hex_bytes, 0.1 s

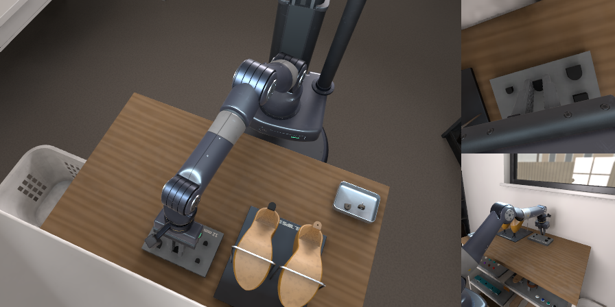R -126 923 201, -14 94 -31, -92 0 39, 17. Base. Camera 978, 1 89 46, 100 -2 0

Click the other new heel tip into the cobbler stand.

7E379971A800800800FFF800800800
